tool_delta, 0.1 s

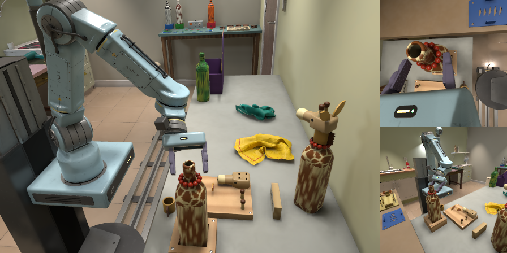R -59 410 526, 3 62 -79, -100 1 -4, 66. Camera 666, -3 49 87, 100 6 0

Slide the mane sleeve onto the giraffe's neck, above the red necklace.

R468510483499499501500
